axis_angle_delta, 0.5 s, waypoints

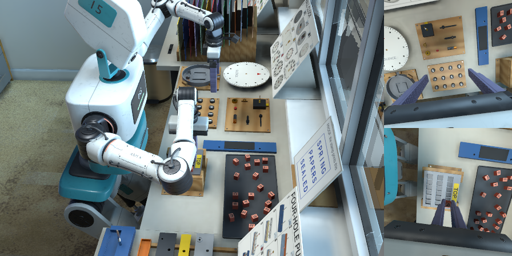R 325 -85 884, 0 0 -100, 100 -1 0, 17. L 380 320 947, 0 0 -100, 0 -100 0, 128. Base. Camera 518 -1254 1958, -12 77 -62, 99 12 -5

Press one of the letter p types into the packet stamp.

right position: -0.1 0.1 -1.7; rotation: 0.00 0.00 1.00 1.0; gripper: 0.0
left position: 0.0 0.0 0.0
base: 0.0 0.0 0.0
